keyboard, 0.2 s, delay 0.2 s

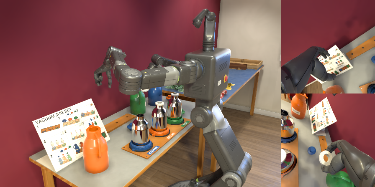R 15 523 1611, 1 100 0, -97 1 -26, 52, tips 16 13 124, 24 79 126, 7 79 125, -10 42 57, -22 42 52. L -223 409 1355, 0 100 1, 81 0 -58, 67, tips 15 -6 124, 24 -88 125, 6 -88 125, -10 -41 66, -22 -39 60. Base. Camera 811, -1 33 94, 100 2 0

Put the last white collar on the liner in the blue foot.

R> a6 r1 s52 q4 x15 L> x1
